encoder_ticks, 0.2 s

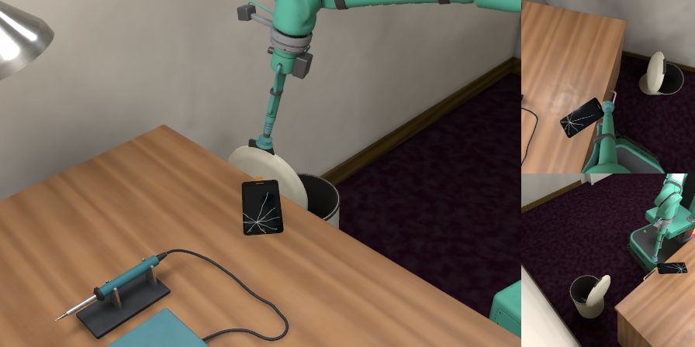R joints -39 15 20 63 -20 80 157, 562 425 806, 16 20 -97, 62 -78 -6, 40. Torso joints 235. Camera -302 890 1435, 72 -38 -58, -50 -86 -6
1606,2216,2280,2763,1826,2960,3833,40,235

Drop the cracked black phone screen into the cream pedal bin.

1549,2216,2278,2767,1794,2989,3873,40,235
